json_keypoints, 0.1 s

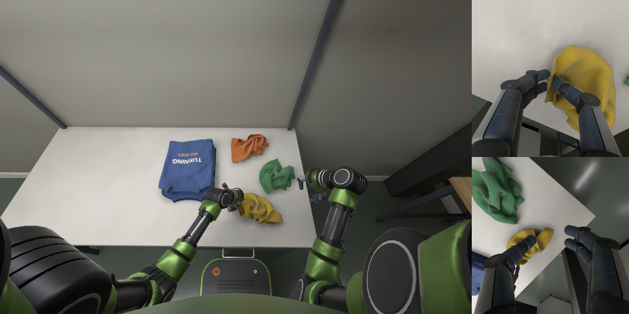R 410 -299 1040, 0 0 -100, -76 -65 0, 44, tips 0 -31 145, 12 30 147, -12 30 147. L 413 2 865, 2 -3 -100, 54 -84 4, 1, tips 0 9 145, 12 -9 147, -12 -10 147. Base. Head 0 57. Camera 102 -1 1795, 54 0 -84, 0 -100 0
{"right": {"points": [409.9, -298.6, 1159.9, 434.2, -278.4, 1039.9, 385.7, -319.3, 1039.9], "thumb": [0.0, -30.8, 145.4], "index": [11.5, 29.9, 146.7], "middle": [-11.5, 29.7, 146.8]}, "left": {"points": [410.1, 5.5, 984.6, 418.4, -6.8, 865.1, 407.1, 10.7, 864.3], "thumb": [0.0, 8.6, 145.5], "index": [11.5, -9.2, 147.2], "middle": [-11.5, -9.6, 147.1]}, "base": [0.0, 0.0, 0.000], "head": [0.001, 1.000]}

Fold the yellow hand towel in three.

{"right": {"points": [409.9, -298.4, 1159.8, 434.3, -278.2, 1039.8, 385.7, -319.2, 1039.9], "thumb": [0.0, -31.2, 145.4], "index": [11.5, 29.5, 146.2], "middle": [-11.5, 29.8, 146.8]}, "left": {"points": [407.9, 2.1, 1031.2, 415.0, -7.6, 911.3, 403.9, 9.1, 911.0], "thumb": [0.0, -21.6, 126.9], "index": [11.5, 14.2, 134.7], "middle": [-11.5, 14.8, 134.4]}, "base": [0.0, 0.2, 0.000]}
